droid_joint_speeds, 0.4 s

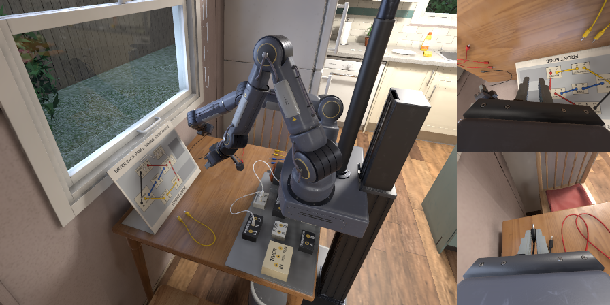R joints -18 89 -43 44 -23 65 -62, 649 -279 92, 1 -71 -70, -100 6 -7, 10. L joints -41 46 -38 128 -31 -23 25, 467 99 177, 56 -22 -80, 37 93 0, 19. Torso joints 575. Base. Camera 91 907 837, 28 -78 -56, -94 -35 2

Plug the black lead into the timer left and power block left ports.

[-0.26, -0.77, 0.00, 0.67, 0.16, -0.37, 0.31, 1.00, 0.00, -0.01, 0.00, 0.00, 0.00, 0.01, 0.00, 0.82, -0.001, 0.000, 0.000, 0.000]
